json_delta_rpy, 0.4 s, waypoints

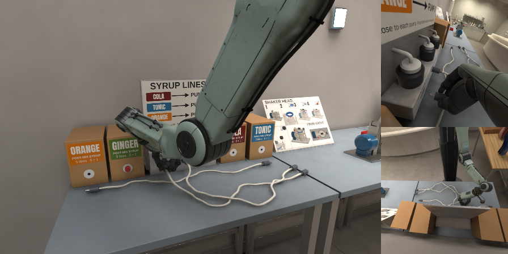R 635 -136 61, 26 -14 -95, -56 -83 -4, 12, tips 18 39 149, 31 70 150, 7 72 150, -14 52 67. Base. Camera -28 319 438, 72 -64 -26, -67 -74 -1

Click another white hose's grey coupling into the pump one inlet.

{"arm": {"position": {"x": -9.2, "y": 3.9, "z": -0.3}, "rotation": {"roll": 0.0, "pitch": 0.1, "yaw": 0.0}, "grip": 0.00, "thumb": {"thumb_x": 3.7, "thumb_y": 24.3, "thumb_z": -8.1}, "index": {"index_x": -1.8, "index_y": -12.2, "index_z": -5.0}, "middle": {"middle_x": -0.2, "middle_y": -11.0, "middle_z": -5.0}, "ring": {"ring_x": 0.0, "ring_y": 0.0, "ring_z": -0.3}}}
